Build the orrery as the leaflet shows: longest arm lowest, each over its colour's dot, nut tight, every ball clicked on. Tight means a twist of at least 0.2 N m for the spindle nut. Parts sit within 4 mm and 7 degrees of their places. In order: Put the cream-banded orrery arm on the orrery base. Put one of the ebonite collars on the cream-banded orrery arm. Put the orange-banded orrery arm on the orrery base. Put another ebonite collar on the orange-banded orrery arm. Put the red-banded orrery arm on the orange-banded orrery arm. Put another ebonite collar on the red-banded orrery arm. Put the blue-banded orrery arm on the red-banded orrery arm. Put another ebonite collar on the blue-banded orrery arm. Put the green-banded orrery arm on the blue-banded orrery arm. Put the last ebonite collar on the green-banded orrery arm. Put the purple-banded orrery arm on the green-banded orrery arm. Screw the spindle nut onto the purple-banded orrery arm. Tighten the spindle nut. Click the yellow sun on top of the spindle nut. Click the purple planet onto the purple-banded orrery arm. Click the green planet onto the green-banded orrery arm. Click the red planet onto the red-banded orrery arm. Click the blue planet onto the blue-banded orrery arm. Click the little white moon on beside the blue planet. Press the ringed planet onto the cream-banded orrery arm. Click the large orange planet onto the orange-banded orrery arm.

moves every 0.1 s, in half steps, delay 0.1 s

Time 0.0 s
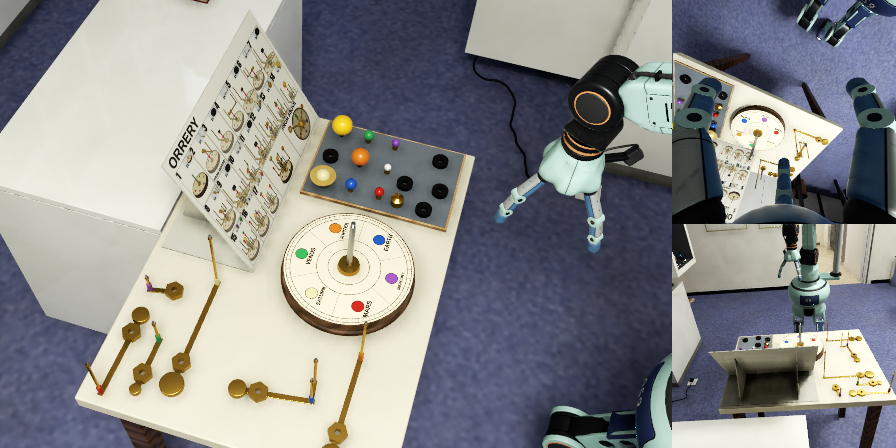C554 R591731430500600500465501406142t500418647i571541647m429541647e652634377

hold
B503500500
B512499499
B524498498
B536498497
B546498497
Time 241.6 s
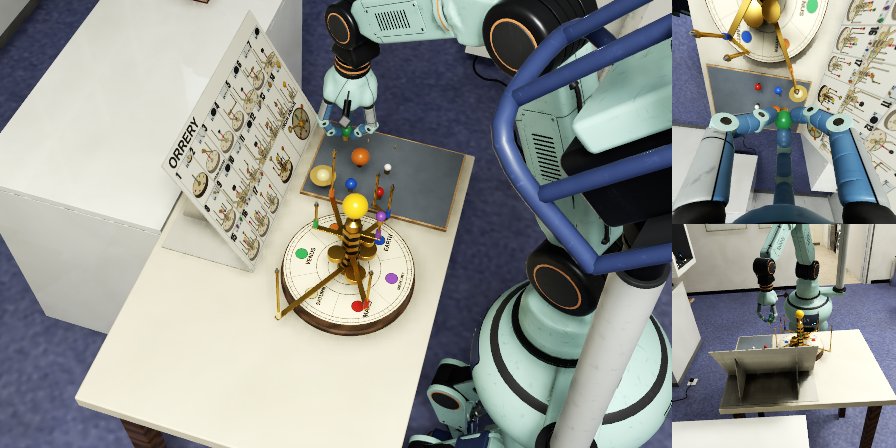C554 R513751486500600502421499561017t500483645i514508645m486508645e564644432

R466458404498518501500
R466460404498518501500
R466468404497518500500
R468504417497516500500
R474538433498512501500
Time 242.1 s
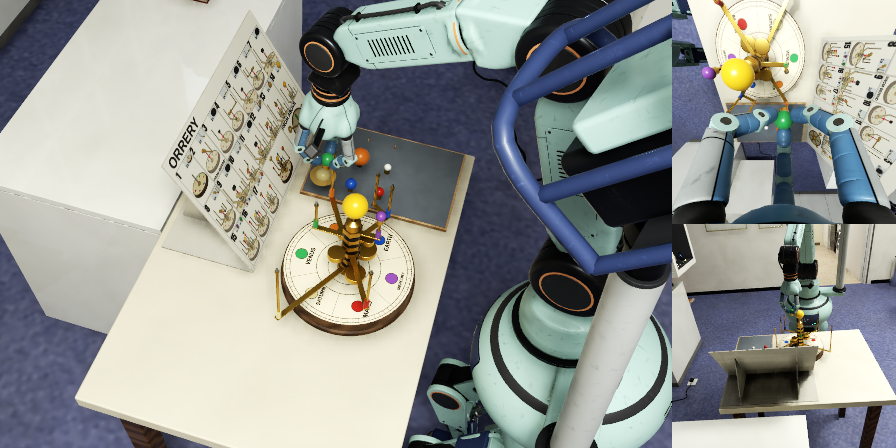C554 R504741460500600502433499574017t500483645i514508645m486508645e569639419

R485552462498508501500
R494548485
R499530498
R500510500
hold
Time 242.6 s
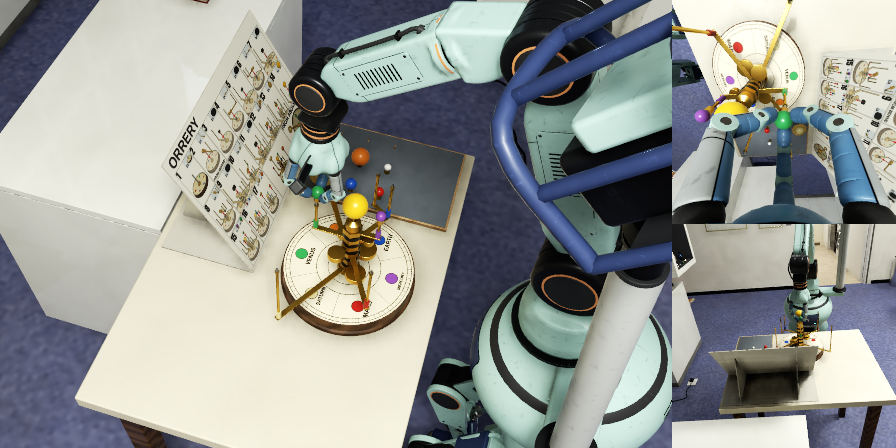C554 R501752453500600501436499577017t500483645i514508645m486508645e565640419

R500500500
hold
R500504503
R499508506
R498510504
R498510501
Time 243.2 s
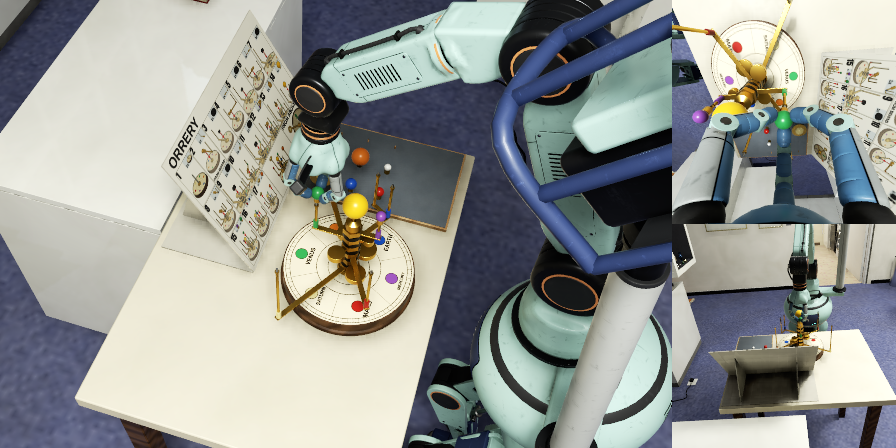C554 R501753453500600501436499577017t500483645i514508645m486508645e565640419

R500510500
R500510500
R500508500
hold
hold
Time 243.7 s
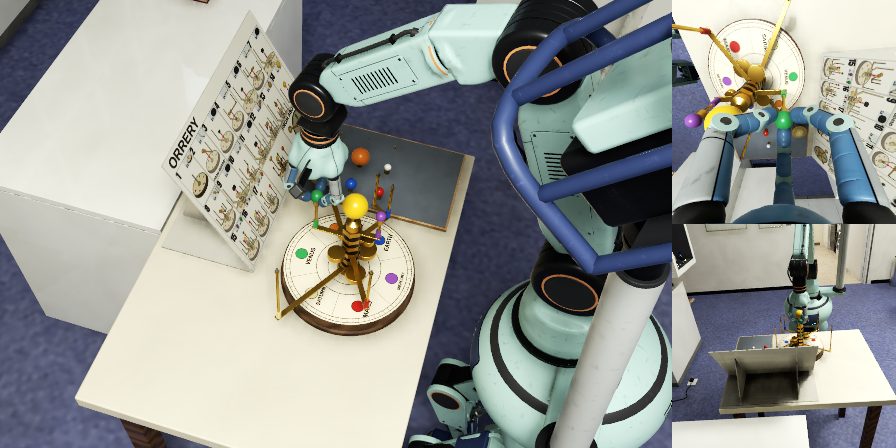C554 R500755453500600501436499577017t500483645i514508645m486508645e563641420

hold
hold
R500506500t500518490i477486484m523486484
R500512500t500525484i470482475m530482475
R502514499i469482474m531482474
R502516499t500525484
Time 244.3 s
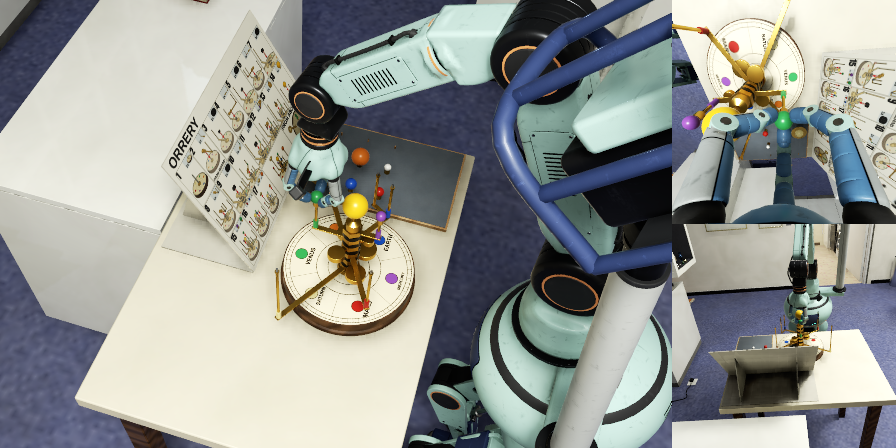C554 R500756453500600501436499577016t500484644i513508644m486508644e563641420

R500516500m530482475
R500512500t500524485i470481475
R500504500
R500496500
hold
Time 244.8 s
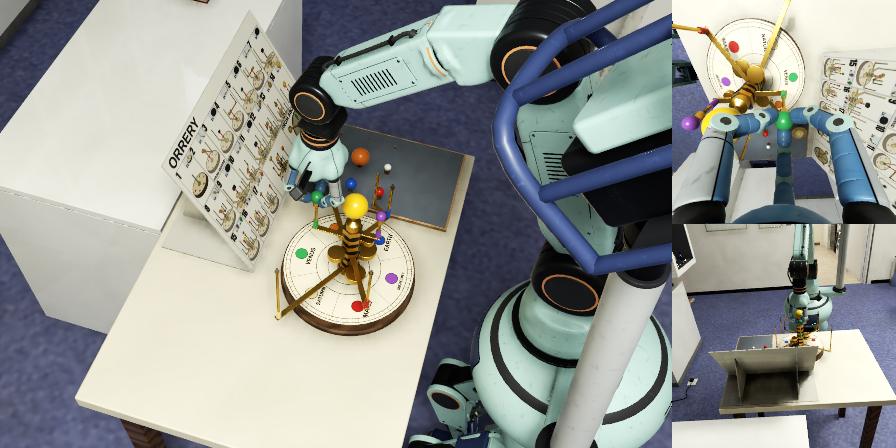C554 R500756453500600501436499577015t500484644i513508644m486508644e563641420

hold
Rt500519489i476486482m525486482
R500496500t500507497i491495495m509495495
Rt500499500i501500500m499500500
Rt500498500i501501500m499501500
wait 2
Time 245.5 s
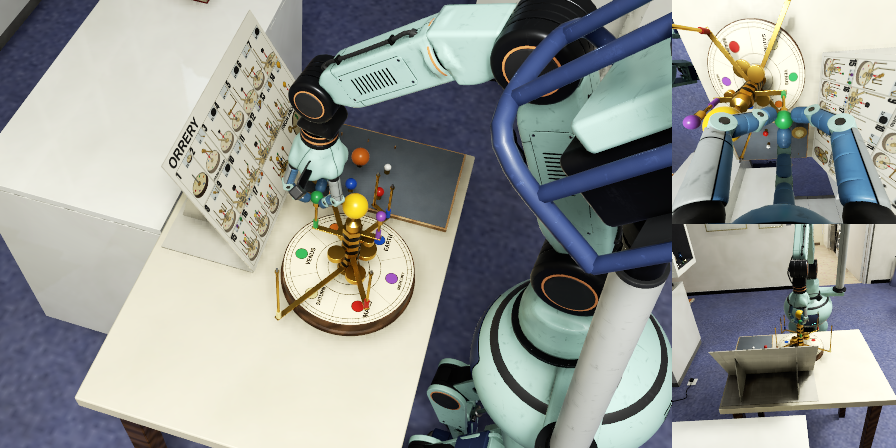C554 R500756453500600501436499577020t500482645i515509645m484509645e563641420

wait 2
R500496500i500499500
R500480500m501499499
R505464504t500501500
R518458522500492500500t500499501i502501501m498501501
R534466544500484500500t500497502i503502502m496502502
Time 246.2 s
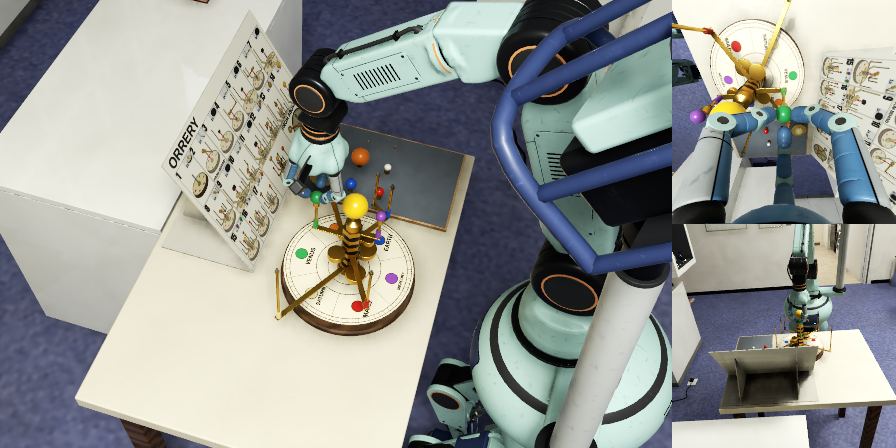C554 R501752454500600501436499577020t500482644i516509645m485509644e565640419

R549492561499476498500t500496502i504502502m496502502
R558520571499472498500i503502501m497502501
R562534576500472500500t500498500
R562534576502472499500t500498500
R562534576502472499500
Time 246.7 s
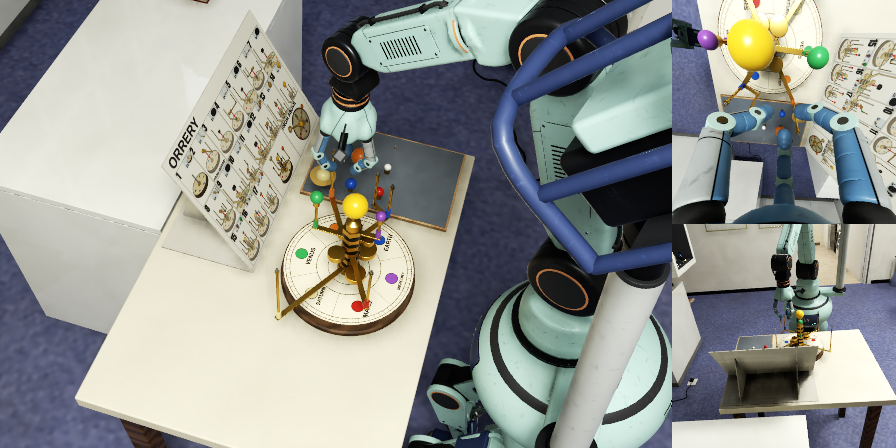C554 R514751470500600500421500562029t500478646i520511647m481511646e569640422

R562538576502472499500m499500500
R557550573502474499500
R550562563502478499500
R538570546502482499500
R525578531502488499500
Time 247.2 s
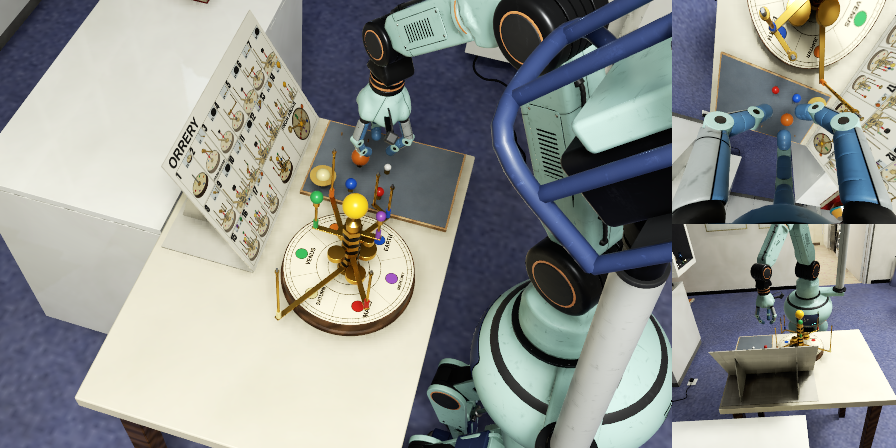C554 R530764489500600499409500541030t500476646i520511647m480512646e566644434

R513584518502494499500
R506588508
R503588500
R502584499
R500570500
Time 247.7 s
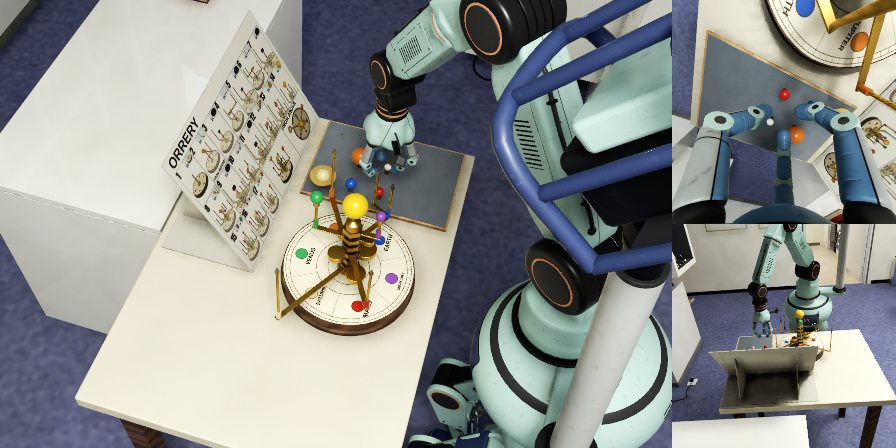C554 R533787494501600499406501535031t500476646i520511647m480512646e559654449

R500552500
R500528500
R500508500
hold
hold
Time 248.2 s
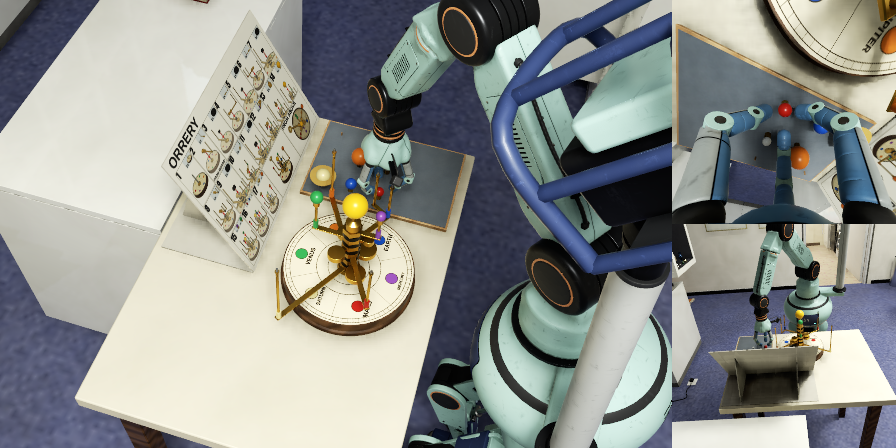C554 R533798494500600500406500535031t500476646i520511647m480512646e555661455

R499508498
R499518498501498502500
R498524501
R500524500
R500518500
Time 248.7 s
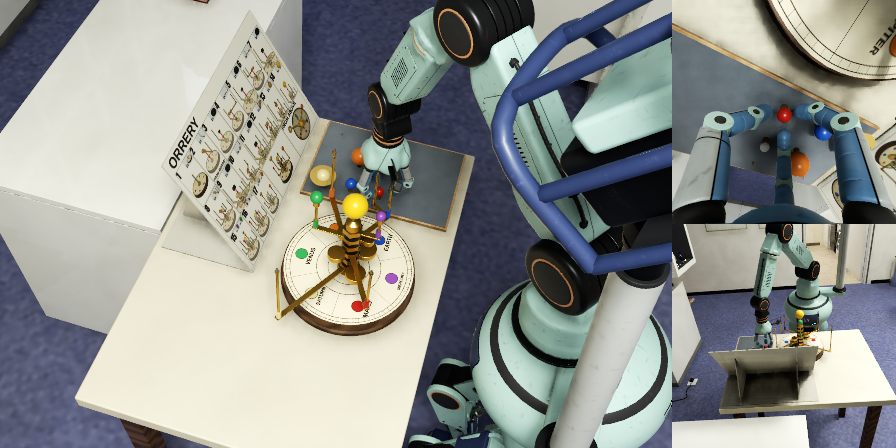C554 R533802494500600500406500534031t500476646i520511647m480512646e554662456

R500510500
hold
hold
R500500500t500505500i495497500m504497500
Rt500511500i490494500m510494500
Rt500511500
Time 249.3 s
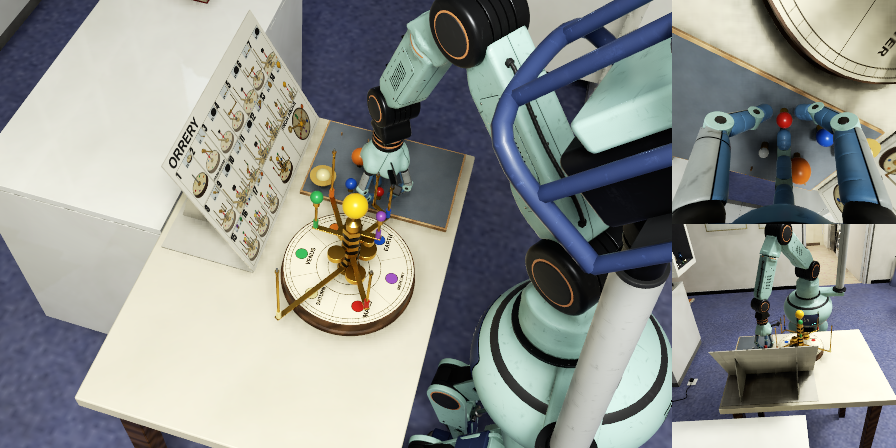C554 R533804494500600500406500534029t500478646i519511647m480511646e553664458

Rt500502499i496498498m504498499
Rt500506496i490494494m509495494
Rt500512493i484491489m516491490
Rt500514493i482490489m518490489
hold
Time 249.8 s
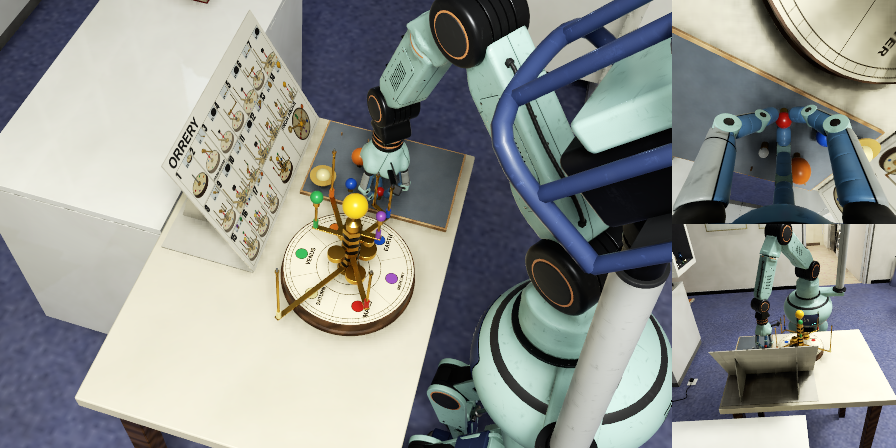C554 R533804494500600500406500534015t500484646i513507646m486508646e553664458

hold
R500484500
R500466500
R500446500
R500434500
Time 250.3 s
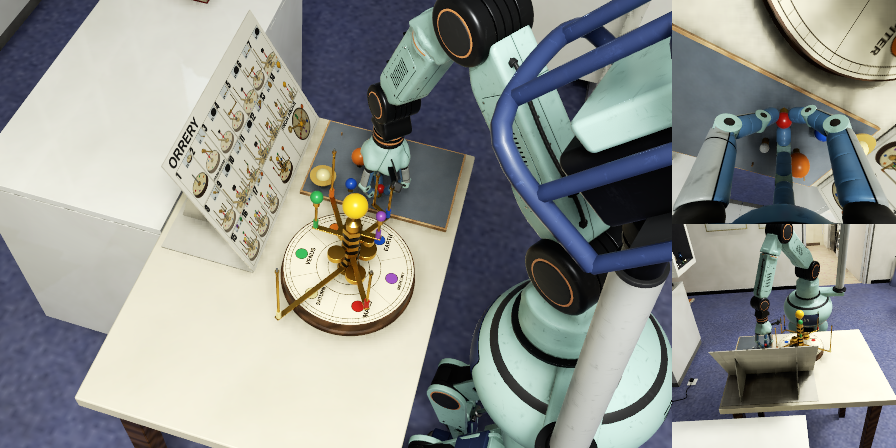C554 R533801494500600501406500534014t500485646i513507646m486507646e554662456

R500430500
R500430500
R500430500
R500430500
R500430500
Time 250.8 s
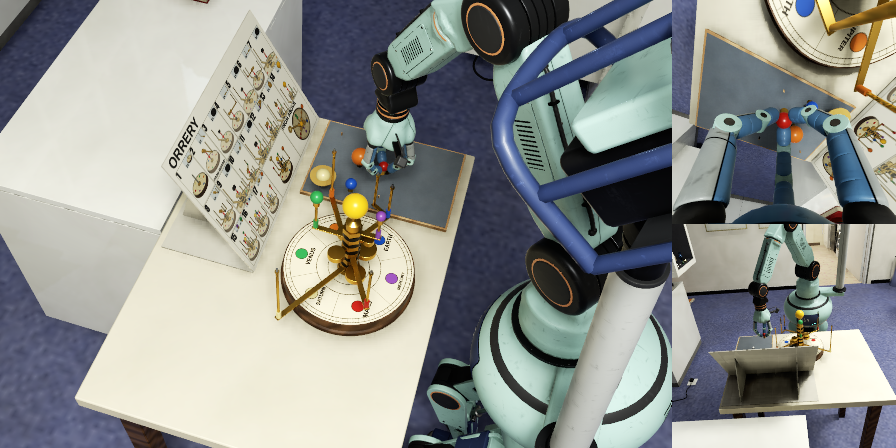C554 R533782494500600501406499534014t500485646i513507646m486507646e561651446

R499432498
R498432494
R498432487
R496434473
R494436457
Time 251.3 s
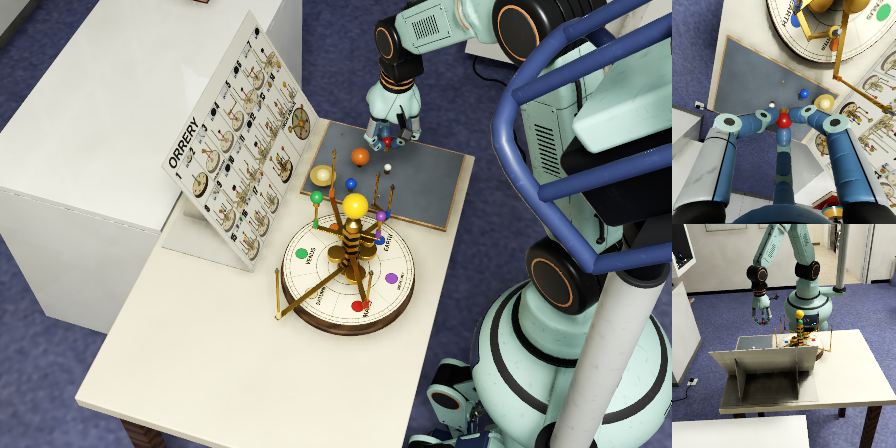C554 R533763492500600501406499534014t500485646i513507646m486507646e568644435

R491446433
R489458409
R487470399498500501500
R486478394
R488484393
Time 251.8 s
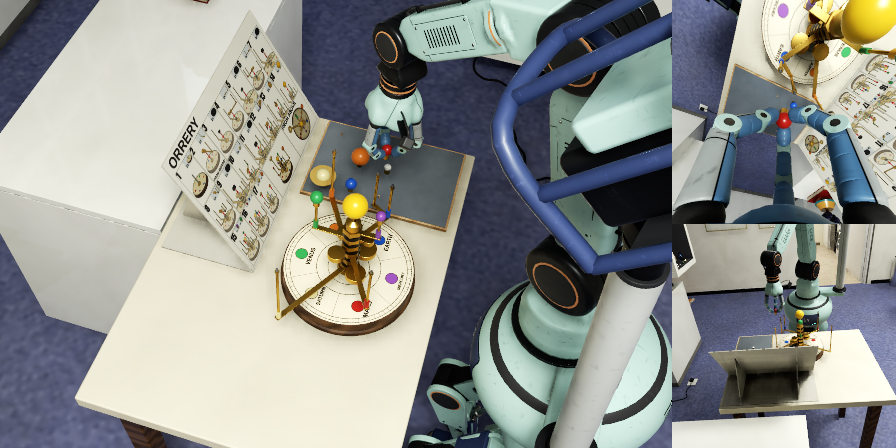C554 R531749473499600501406499535014t500485646i513507646m486507646e577636417

R486484392
R485484393
R485484393
R486486392
R486490392
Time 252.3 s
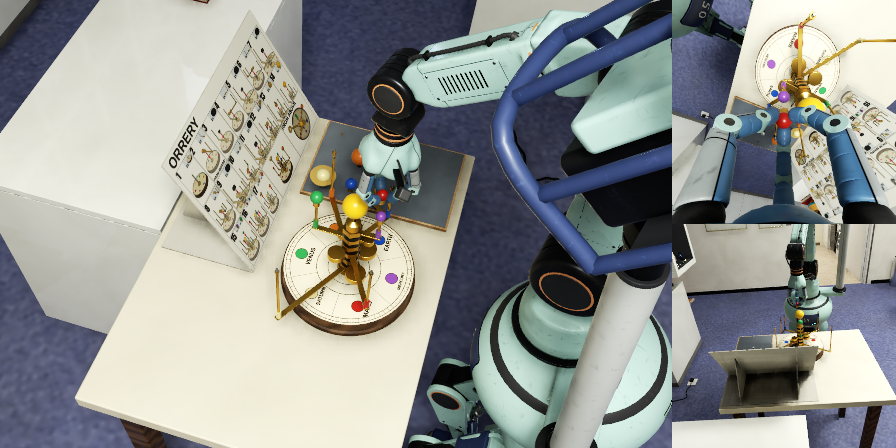C554 R527744444499600502406499535014t500485646i513507646m486507646e590634406

R486506397
R488526410
R491540443
R496544473
R499530491
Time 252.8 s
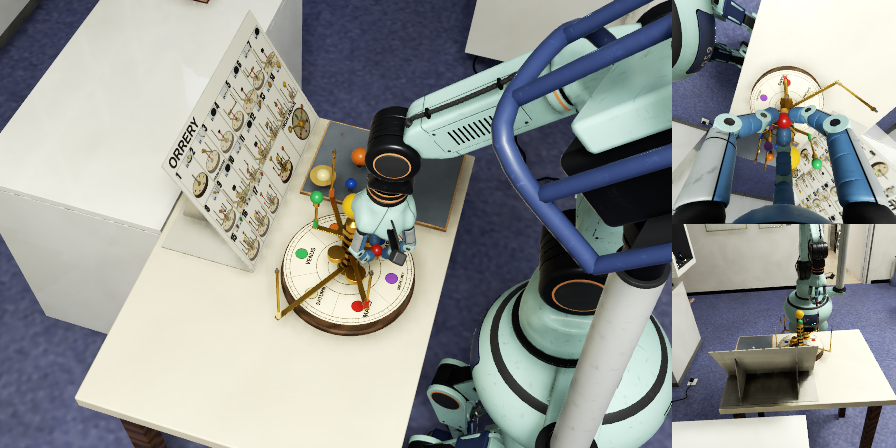C554 R524748420499600502406499534014t500485646i513507646m486507646e594634407

hold
hold
hold
R498502501
R497504502
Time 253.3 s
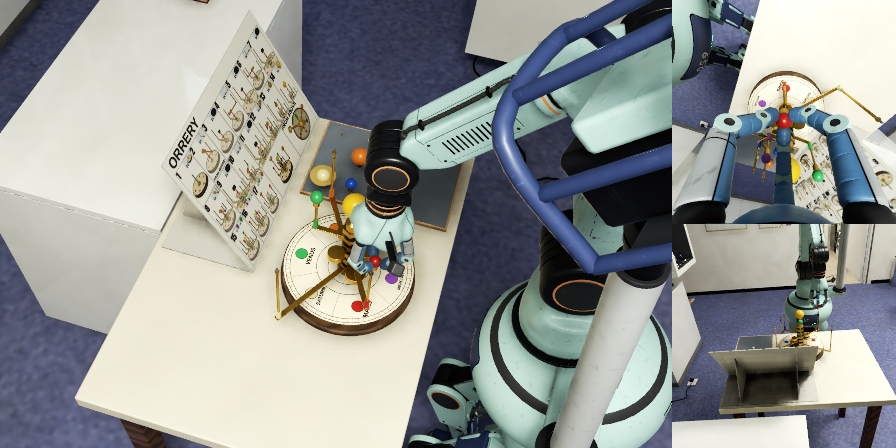C554 R524752419499600501406499534014t500485646i513507646m486507646e591634407

R497504502
R498504501
R498506501
R498510501
R500512500
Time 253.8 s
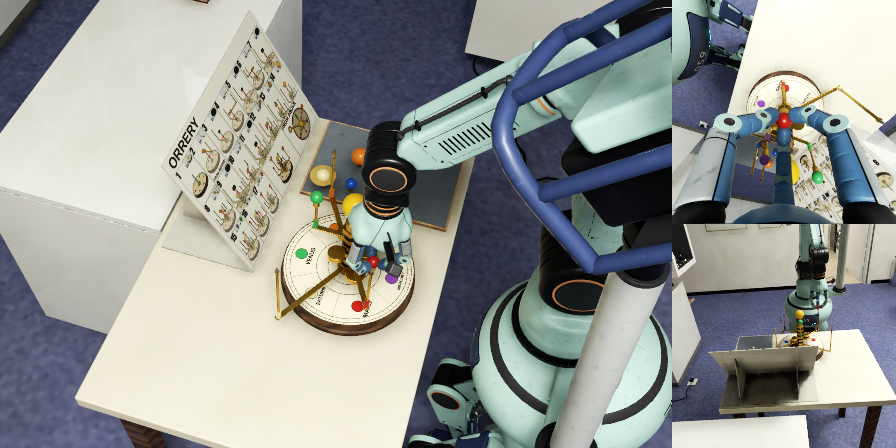C554 R523753419499600501406499534014t500485646i513507646m486507646e589634408

R500512500
R500508500
R500504500
hold
hold
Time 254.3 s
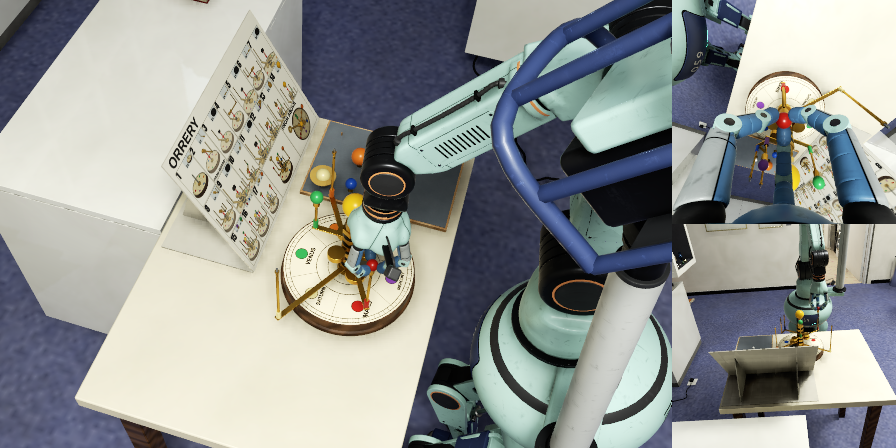C554 R523755419499600501406499534014t500485646i513507646m486507646e587634408

R500506500t500516491i480489487m521487486
R500512500t500525484i469483476m531482475
R500514500t500527482i467481472m533481471
R500516500
Ri467481472m533480471
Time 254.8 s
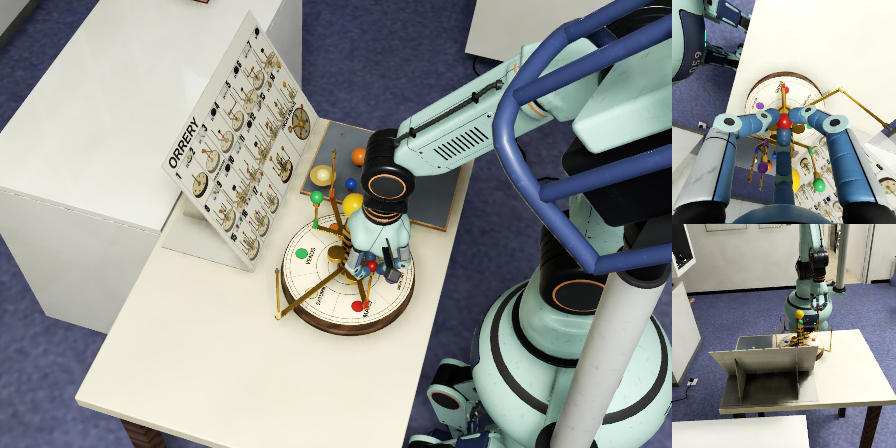C554 R523757419499600501406499534013t500486645i512507645m487507645e586634408

R500510500502500499500i466481471m533481472
R501504502
R501496502
R500494500
hold
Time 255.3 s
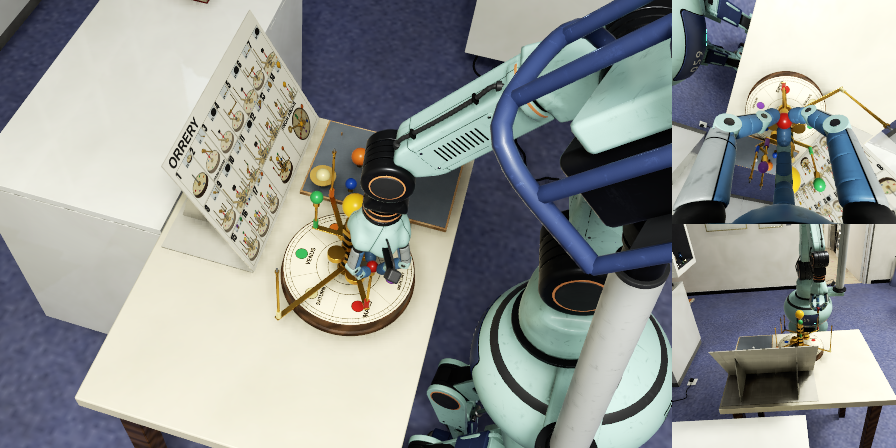C554 R523756419499600501406499534013t500486645i512507645m487507645e587634408

hold
R500500500
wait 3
Rt500517491i477487485m522487485
R500496500t500503499i496497498m504498498
Rt500498500i501501500m499501500
Rt500497500i503502500m497502500
hold
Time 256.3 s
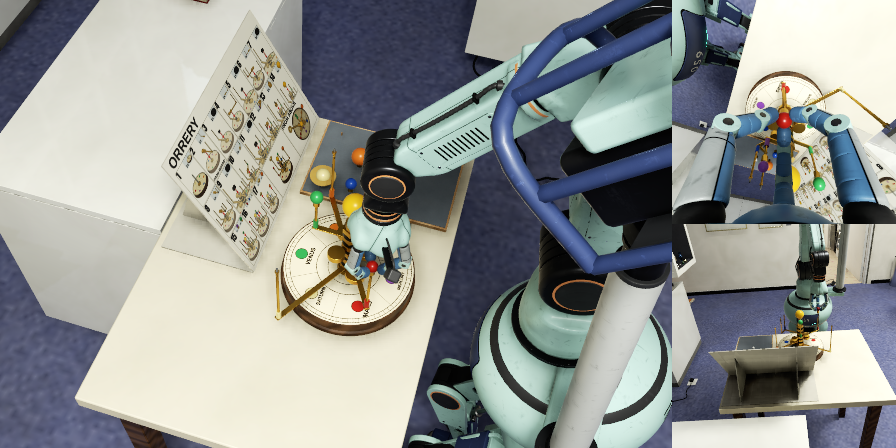C554 R523756419499600501406499534017t500484645i514508646m485509646e587634408

hold
Rt500499500i502501500
Rt500497500i503501500m498501500
Rt500497501i503501500m498501501
Rt500497501
R500490500
R498472501
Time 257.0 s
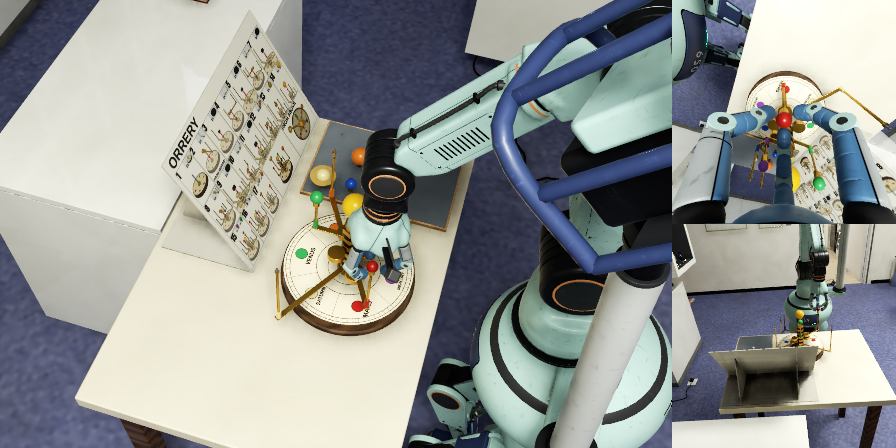C554 R523756419499600501406499534026t500479646i519510646m482510646e587634408

R500452507i500501500
R500434524
R498436548
R494460581
R492488602t500496500i503501500m497502500
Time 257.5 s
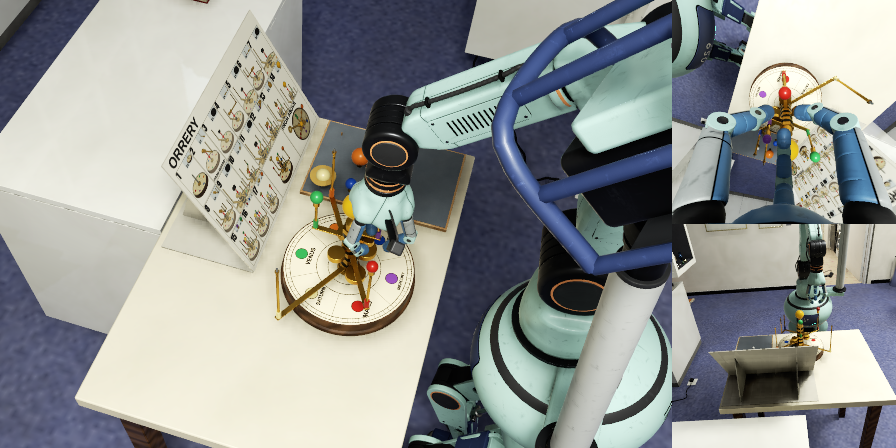C554 R523743425499600501406498534027t500478646i519511646m481511647e595633406

R493502611
R494508612500500500500
R494510615
R493512613
R493512613
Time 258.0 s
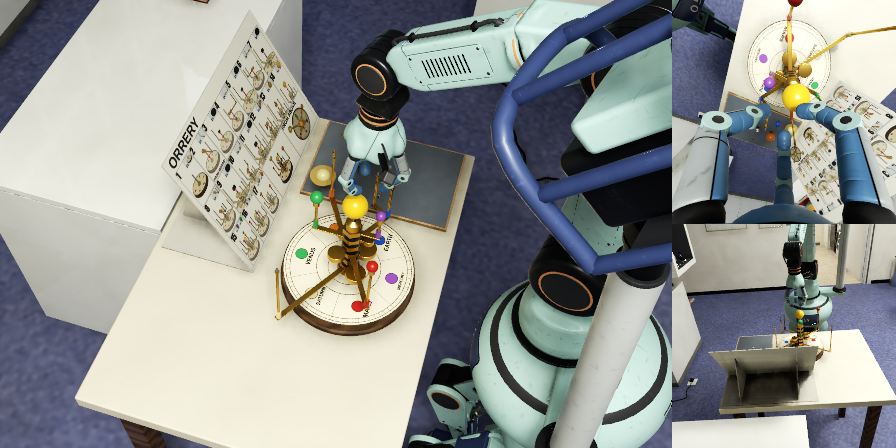C554 R521742454499600499406499535034t500475646i521512646m479512647e583635410

R493510613
R493512613
R493520611502500499500
R494536605
R494554588
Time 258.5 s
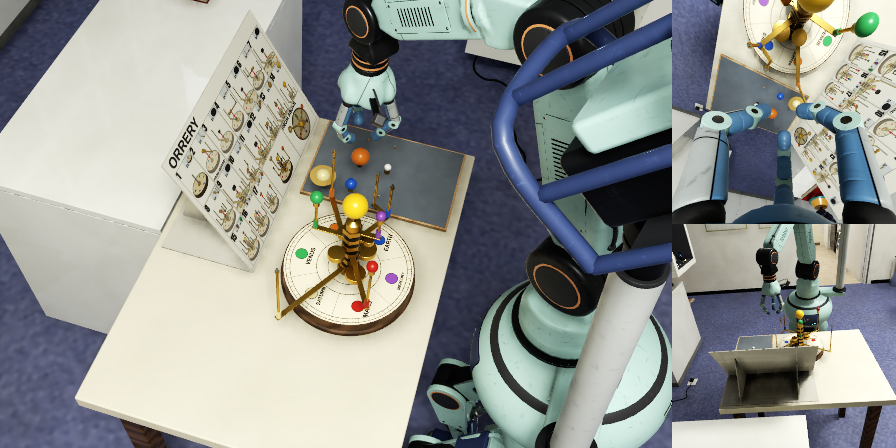C554 R519745484499600499406500534034t500475646i522512646m478512647e569640426

R495574562
R498588536
R499594516
R499596506
R500598500
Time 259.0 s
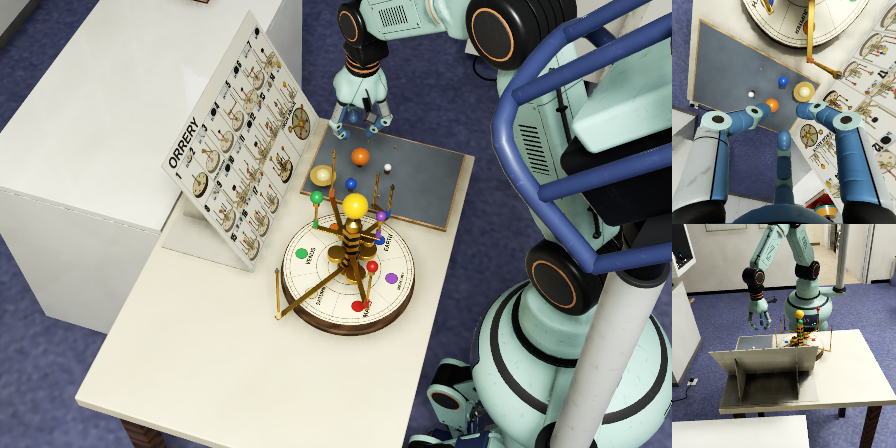C554 R519765499500600499406500534034t500475646i522512646m478512647e560650442

R500598500
R500596500
R500588500
R500570500
R502550499
